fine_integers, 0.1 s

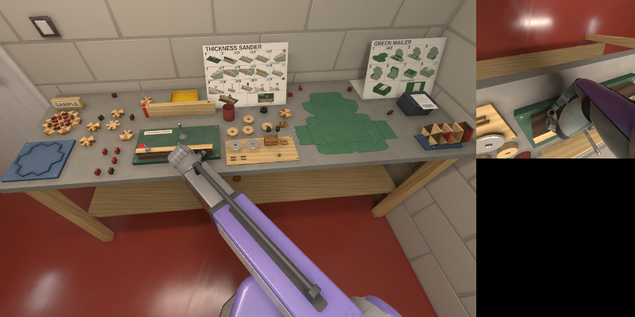R 519 535 43, 90 -14 -40, -26 57 -78, 1, tips 16 32 122, 16 64 122, 7 33 70, -8 29 65, -18 31 57. Base. Camera 25 198 780, 57 20 -80, 33 -94 0
51943,53545,4347,-8704,18734,-7520,95,1564,3239,12196,1568,6388,12248,699,3281,7044,-802,2914,6470,-1805,3064,5718,0,0,0

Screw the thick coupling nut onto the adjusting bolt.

52010,53383,4480,-7016,20920,-2629,1112,1564,2339,12096,1568,7088,12248,699,3381,7444,-802,2914,6770,-1805,3064,6318,-4,4,5
